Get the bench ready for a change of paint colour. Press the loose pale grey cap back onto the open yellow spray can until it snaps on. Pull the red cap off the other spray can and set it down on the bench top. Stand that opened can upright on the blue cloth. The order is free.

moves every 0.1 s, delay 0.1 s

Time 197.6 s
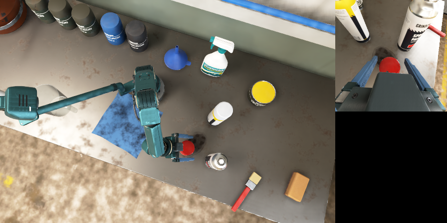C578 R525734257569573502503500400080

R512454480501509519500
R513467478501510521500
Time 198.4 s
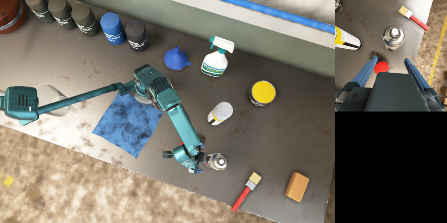C578 R532716246537593495486500401080

hold
hold
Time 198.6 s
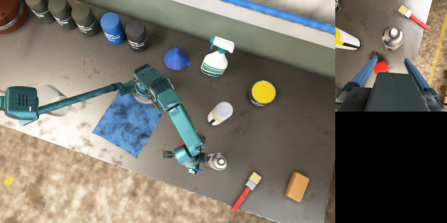C578 R532716246537593495485500401080

hold
R509505499
R518510497
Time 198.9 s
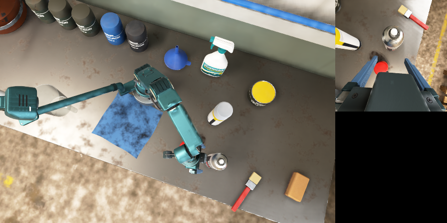C578 R532716246537593494485500401080

R529516496
R534519495
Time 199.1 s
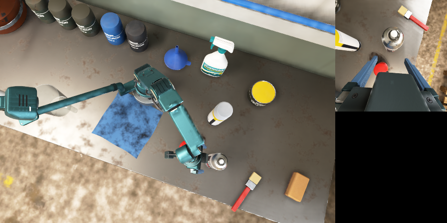C578 R534717246537593494485500401080

R537520494500500499500
R536519494
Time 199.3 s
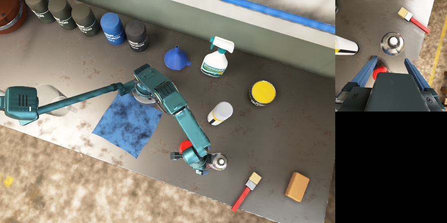C578 R539720245536593495485500401080

R530516495
R524513496
